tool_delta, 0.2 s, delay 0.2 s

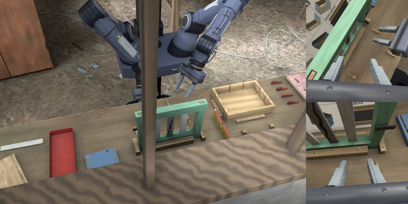R -11 1027 922, 17 74 -65, -97 0 -26, 41. L 136 887 926, -37 89 -26, -64 -4 77, 54. Base. Camera 1143, 1 72 70, 100 -1 0

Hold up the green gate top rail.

R515479493499516500503 L546466509486504533500 B500500500
